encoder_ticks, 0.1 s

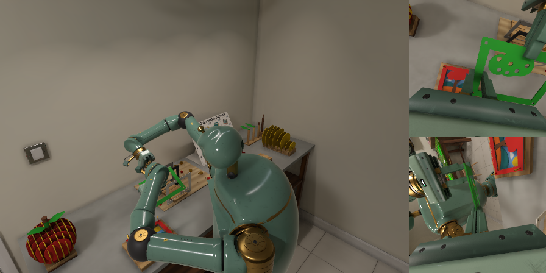R joints -32 122 24 91 -55 120 -68, 382 -320 275, -52 67 -53, 27 -46 -85, 0. L joints 99 -10 -81 92 94 -90 76, 409 -221 238, 27 -46 -84, -81 -59 6, 17. Torso joints 285. Base. Camera 258 685 952, -10 -89 -44, -99 13 -2
1679,3438,2324,3078,1424,3418,1278,0,3176,1935,1132,3094,3123,1022,2917,17,285,0,0,2048

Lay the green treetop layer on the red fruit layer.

1679,3438,2324,3081,1425,3415,1280,18,3175,1935,1132,3095,3123,1023,2916,0,285,0,0,2048
